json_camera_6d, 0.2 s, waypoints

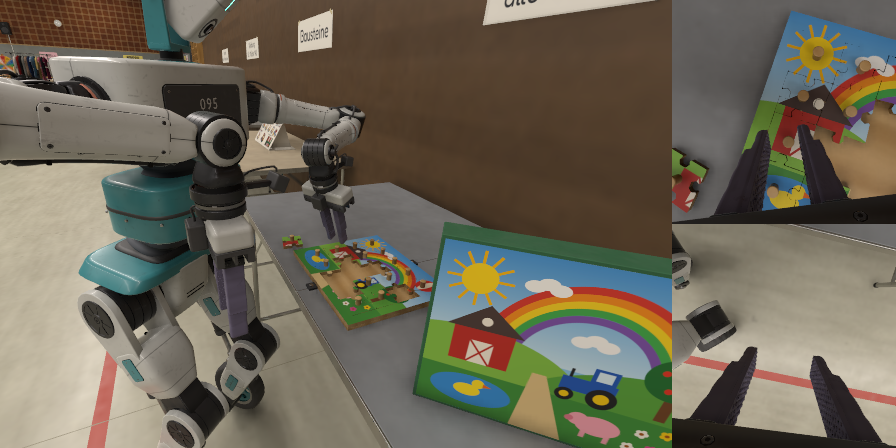R -156 135 499, -4 91 40, 49 37 -79, 58. L 3 33 914, 17 76 62, 79 28 -55, 30. Base. Camera 458, 4 -92 -40
{"right": {"position": [-0.156, 0.135, 0.499], "rotation": [0.870, -0.170, 0.464, 0.492, 0.367, -0.789], "gripper": 0.058}, "left": {"position": [0.003, 0.033, 0.914], "rotation": [0.594, -0.585, 0.552, 0.786, 0.276, -0.553], "gripper": 0.030}, "base": [0.000, 0.000, 0.000]}

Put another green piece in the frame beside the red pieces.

{"right": {"position": [-0.156, 0.135, 0.499], "rotation": [0.870, -0.170, 0.464, 0.493, 0.367, -0.789], "gripper": 0.058}, "left": {"position": [-0.006, 0.023, 0.918], "rotation": [0.471, -0.623, 0.625, 0.873, 0.227, -0.432], "gripper": 0.058}, "base": [0.000, 0.000, 0.000]}
